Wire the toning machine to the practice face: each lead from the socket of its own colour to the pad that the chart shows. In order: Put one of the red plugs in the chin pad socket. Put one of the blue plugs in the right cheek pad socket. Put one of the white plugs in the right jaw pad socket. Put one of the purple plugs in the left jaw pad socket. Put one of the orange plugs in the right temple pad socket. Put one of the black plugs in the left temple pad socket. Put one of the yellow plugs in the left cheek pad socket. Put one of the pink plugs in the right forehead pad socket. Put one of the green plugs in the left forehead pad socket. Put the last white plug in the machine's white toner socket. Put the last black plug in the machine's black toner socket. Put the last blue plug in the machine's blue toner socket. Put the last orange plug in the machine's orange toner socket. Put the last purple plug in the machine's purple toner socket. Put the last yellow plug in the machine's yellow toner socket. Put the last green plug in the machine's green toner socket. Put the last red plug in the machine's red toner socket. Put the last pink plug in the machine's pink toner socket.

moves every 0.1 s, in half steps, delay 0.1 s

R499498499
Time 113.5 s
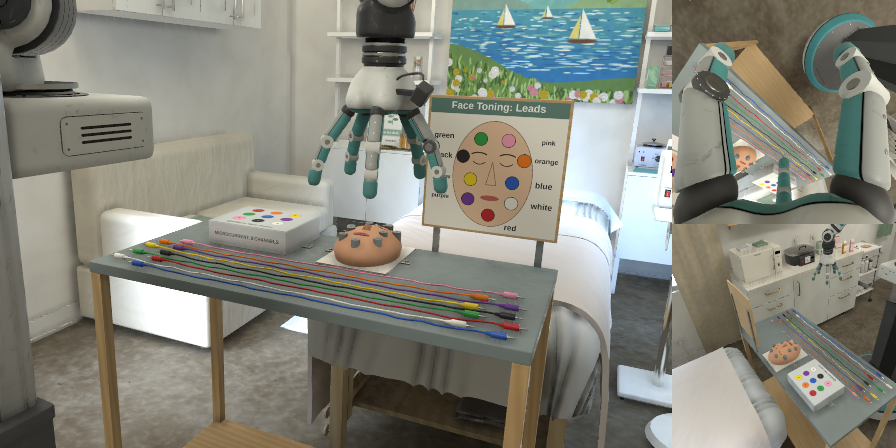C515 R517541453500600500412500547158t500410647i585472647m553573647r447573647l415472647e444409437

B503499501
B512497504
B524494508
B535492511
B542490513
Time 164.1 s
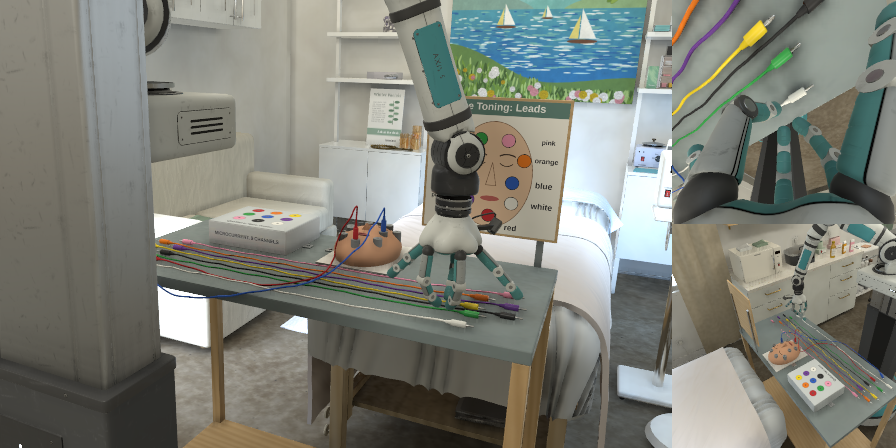C515 R550600489500600500459500409022t500481646i613464629m511516647r489515646l387464629e504447477

R497498500
hold
R497498500
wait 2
R511508494
R522520488
R522532488
R514538491
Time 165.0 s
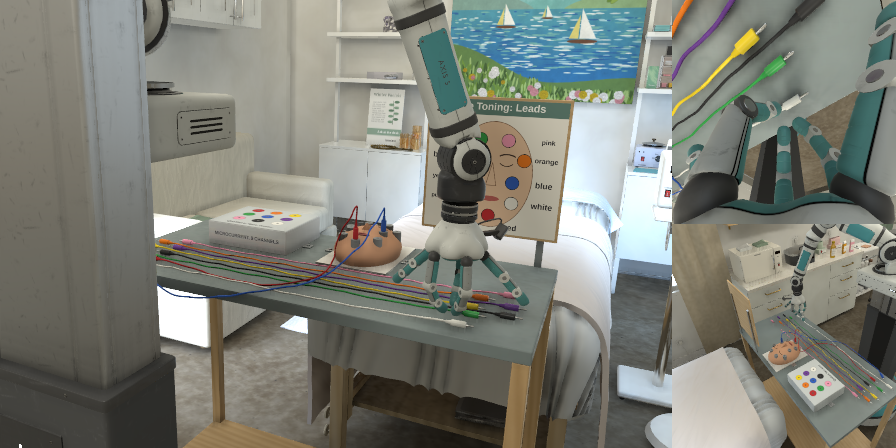C515 R554605487500600500459500409022t500481646i613464629m511516647r489515646l387464629e507452476

R506532497
R501518499
R499506499
hold
hold
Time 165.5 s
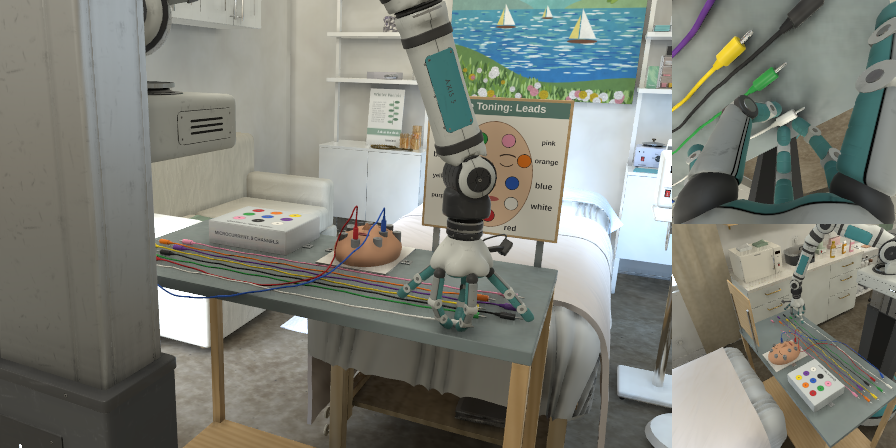C515 R555609487500600500459500409021t500481646i613464629m511515646r489515646l387464629e509456476

Rt500501500m500499500
Rt500504500m498496500r503497500
hold
Rt500504500m498496500r503497500
Rt500504500m497496500r502496500
Rt500504500r502496500
Rt500499500m500501500r503496500
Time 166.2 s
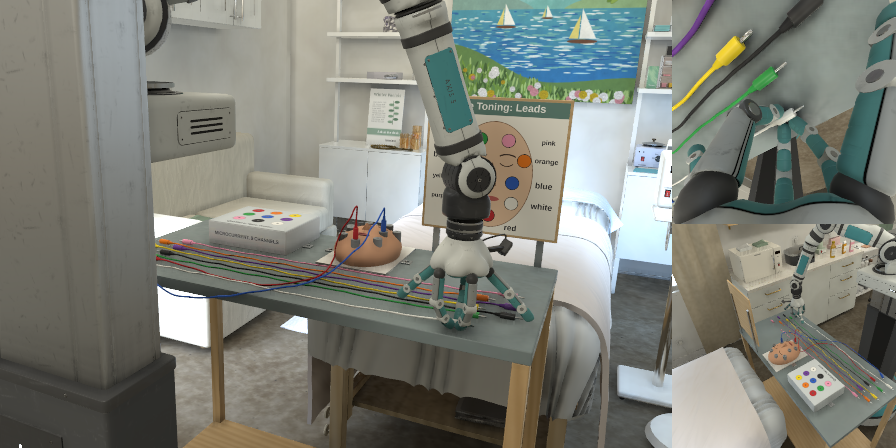C515 R555609487500600500459500409011t500487647i613464629m508511647r492511647l387464629e509456476

Rt500502499m499498499r501499499
Rt500506496i496501504m497496497r502497497l503501503
Rt500508496i494502505m496495497r502497497l506502505
Ri494502505m497495497r503496497l506502505
Ri494502505l506502505
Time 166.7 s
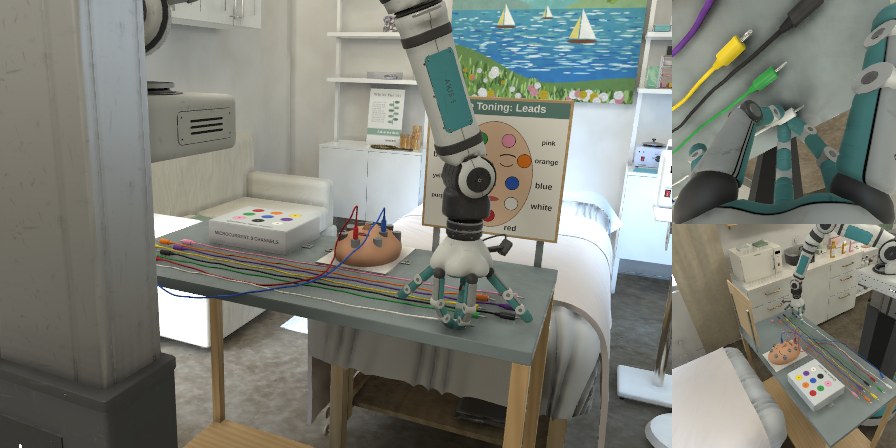C515 R555609487500600500459500409009t500488646i607465634m507510646r493511646l393465634e509456476

Ri494502505l506502505
Ri494502505l506502505
Ri494502504l506502504
R496496499t500507496i495501503m497494497r503495497
R496478499t500509495i496501502m496493496r504493496
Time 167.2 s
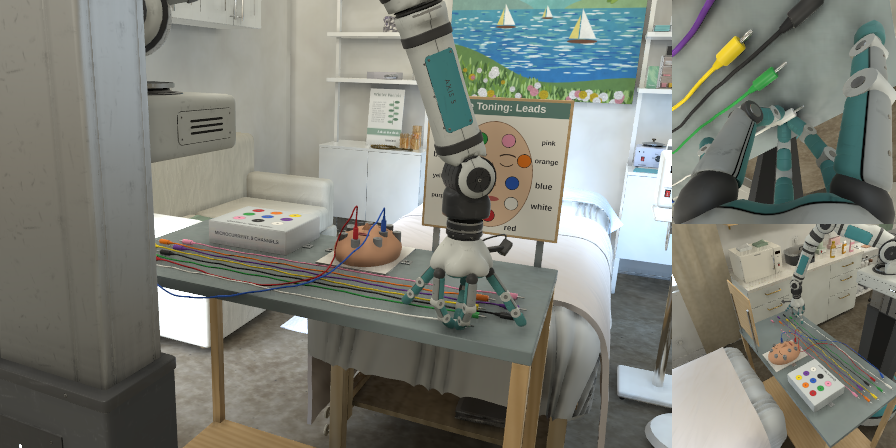C515 R555609487500600500459500409009t500488646i600468640m507510646r493511646l400468640e509456476

R494454503i495501503l504501502
R482428519501502501500i495502503m496493496l505502503
R463412536504504504500l505502503
R445408558507504507500i497501501l505501502
R431416572509504508500
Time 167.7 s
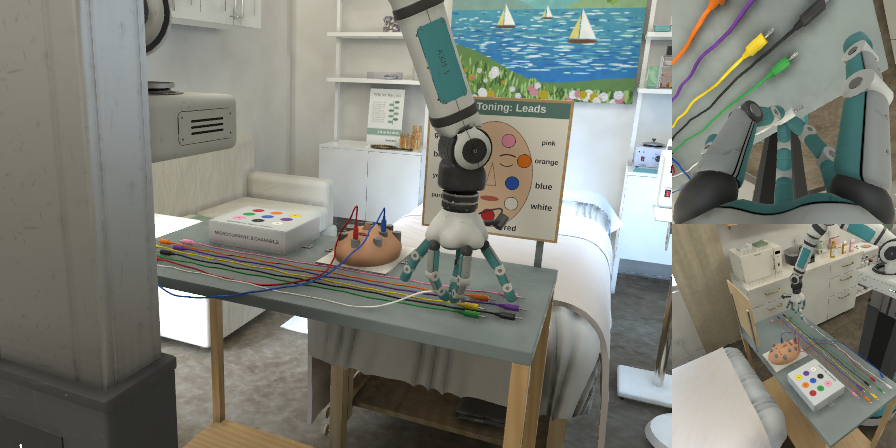C515 R550593493498600502457501410009t500488646i593470644m507510646r493510646l406470643e500440478

R422426581510506507500i498501501l503501501
R418434585511508508500i497501501l502501501
R417444589510510510500
R414456592509512508500
R408468595509512505500
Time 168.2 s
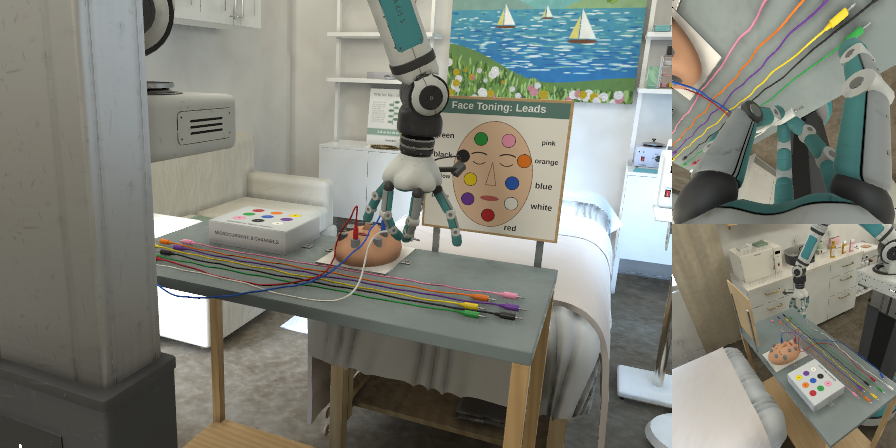C515 R526574519492599512449506414009t500488646i589471645m507510646r493510646l411471645e484425486

R407478597509512505500
R409488598509514505500
R411496598509514505500
R409500598507514504500
R409500598507514504500
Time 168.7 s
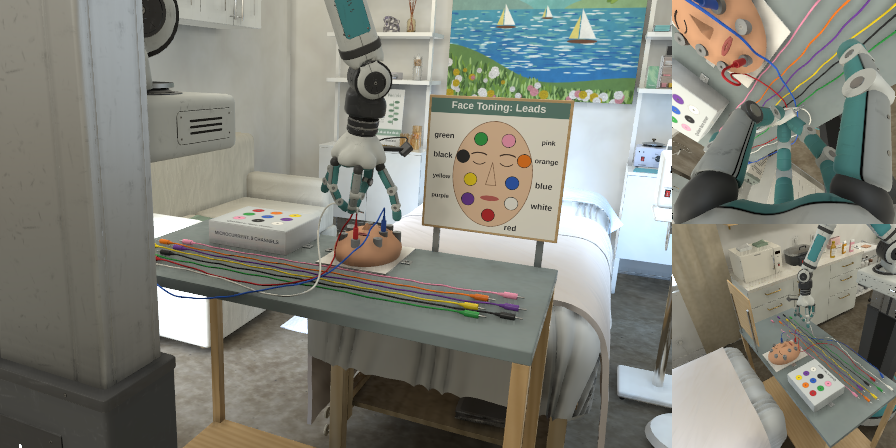C515 R502571546490598519439509422009t500488646i589471645m507510646r493510646l411471645e471422498

R409498598507514504500
R410502597507514504500
R417516589507512504500m497492496
R428534578507510504500
R450560555506506503500
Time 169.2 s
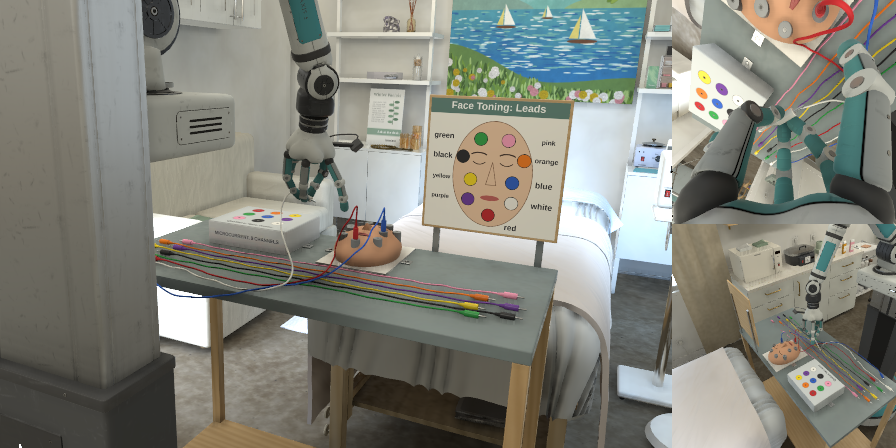C515 R480573569490596525430511429009t500488646i589471645m507510646r493510646l411471645e460426511

R472578532
R488572516
R493554507
R499528501
hold
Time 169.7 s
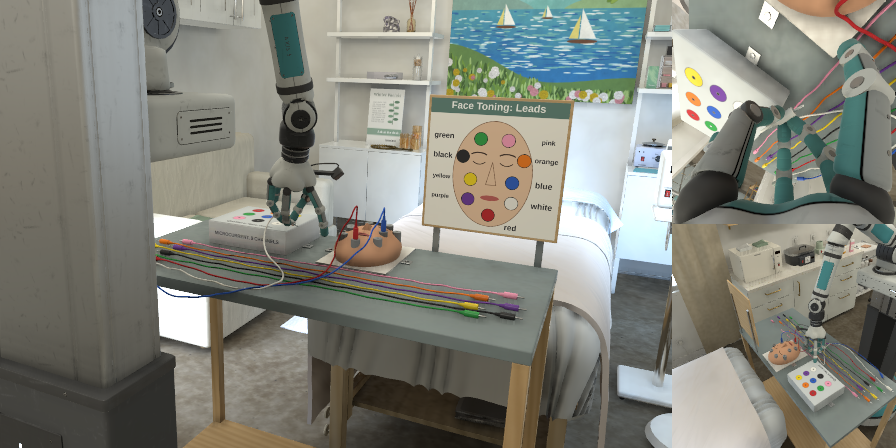C515 R474591576490596526429511430008t500488646i589471645m507509646r493510646l411471645e462438522

hold
R500498497500502500500
hold
hold
R501498499
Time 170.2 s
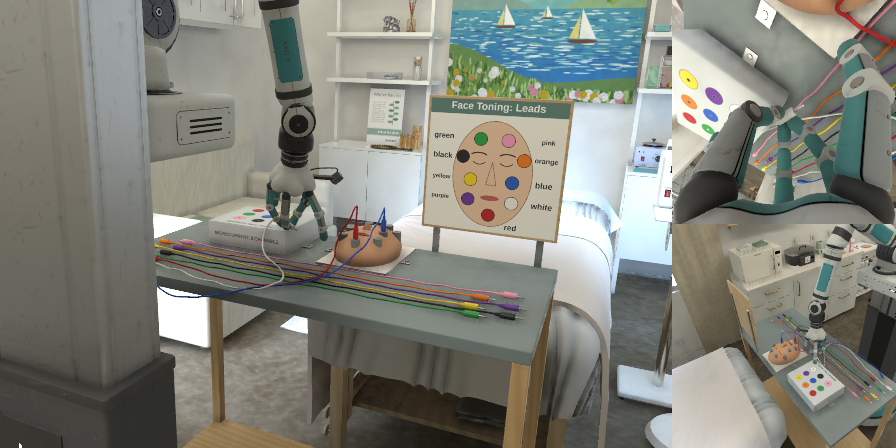C515 R474591576490596526429511431008t500488646i589471645m507509646r493510646l411471645e462438522

hold
R500504500t500507496m497494496r502495497
R500516503t500506497m498495497r501496498
R500522503
R499520501t500505498i501499500m499496498l499500500
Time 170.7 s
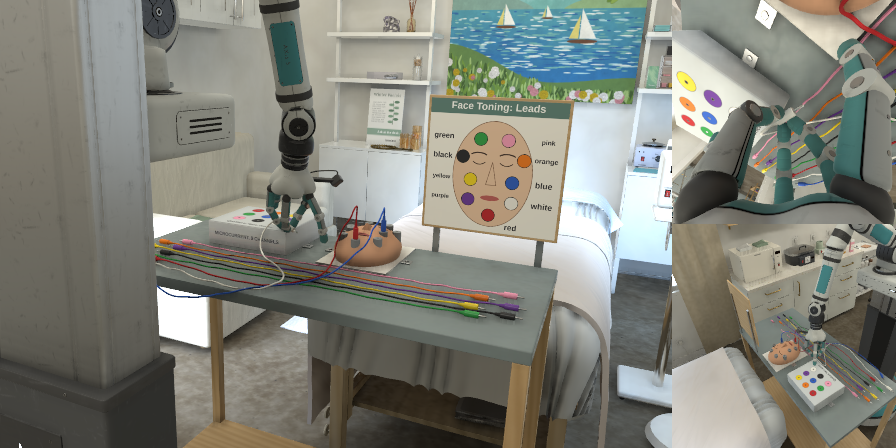C515 R474594577490596526429511431009t500487646i589471645m507510646r493510646l411471645e462440524

R499516501i502499499r501497498l498499499
R497516503i503499499r500498499l497499499
R496518504i503499498r499498500l497499498
R496518504i504499498m499497499l497499498
R499512501l497499498
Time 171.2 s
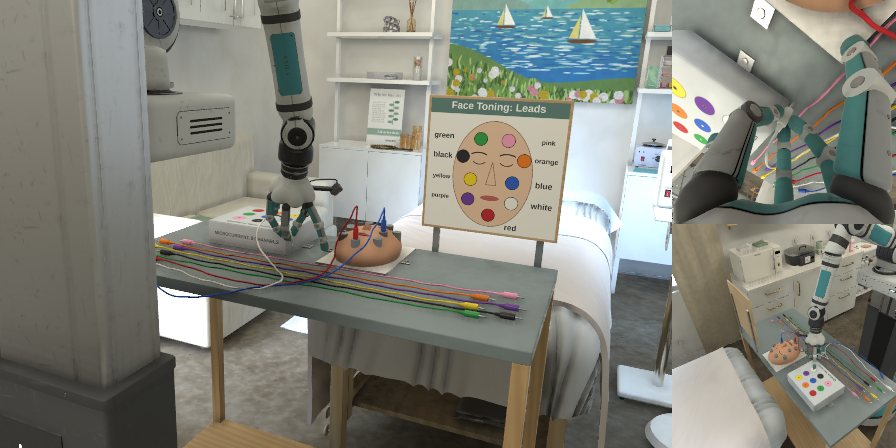C515 R473599578490596526429511431009t500488646i593470643m509510647r493510646l407470643e463444526

Rt500504498i503499498m497498498r501498499l497499498
Rt500503498i504499498r501499499l495499498
Ri504498498r501498499l496499498
Ri504499498m497497498l497499498
Ri503499498l498499498
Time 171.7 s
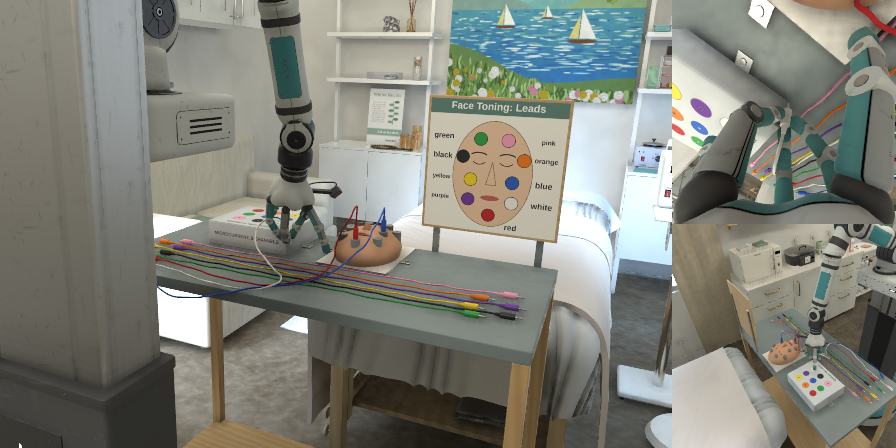C515 R474599578490596526429511431009t500488646i599468640m509511647r493510646l402468640e463445526

hold
R500496497t500504498i501500499m496495497r502497498
R503484491t500507496i497501502m494493496r504494497l502501502
R510464484t500509495i494502504m493492495r504493496l505501503
R511430480i493502504l506502504
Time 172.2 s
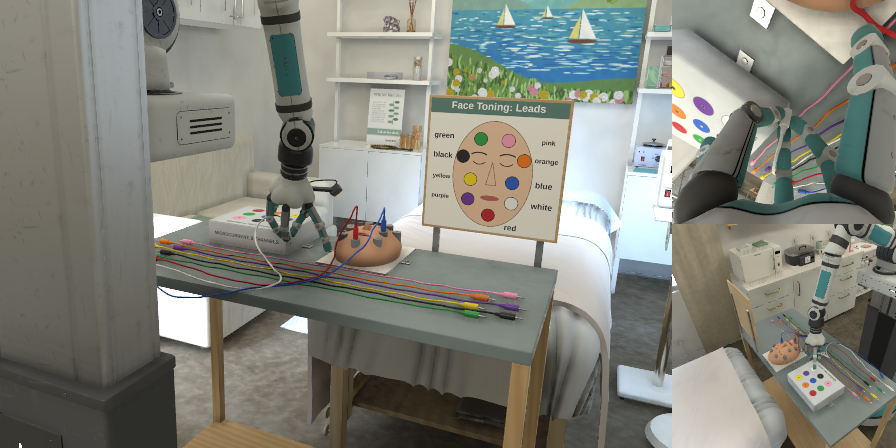C515 R475594577490596527429512431008t500489646i596469642m508510647r493509646l403468641e463442524

R508400480i494502503l506502504
R507392484500494500500i496501502l506502503
R513404490499484499500i496501502l504501502
R534440491494460497500
R561476489491434495500l502501501
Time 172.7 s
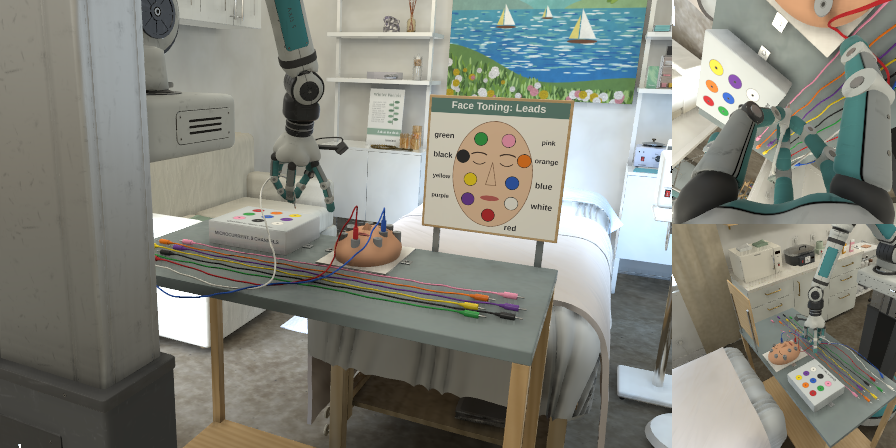C515 R479572574488596524440512421008t500489646i590471645m508510647r493509646l409470645e460426511

R576496484489416492500
R585498481490408490500
R586496480493404487500
R583498480494404486500
R580498480498404484500
